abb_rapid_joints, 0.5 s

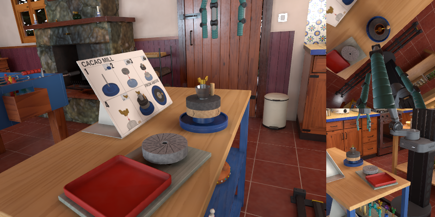R joints 49 -39 10 83 -34 106 -45, 470 -180 319, -1 0 -100, 0 -100 0, 103. Torso joints 717. Camera 320 511 334, 43 -85 -32, -90 -43 -7
MoveAbsJ [49.5,-38.5,9.7,83.3,-33.9,106.2,-44.7], vmax, fine, tool0;
g_MoveTo 103.2;
Set_torso [717.1];

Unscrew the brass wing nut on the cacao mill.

MoveAbsJ [49.9,-31.6,25.8,73.2,-30.0,97.3,-48.8], vmax, fine, tool0;
g_MoveTo 60.2;
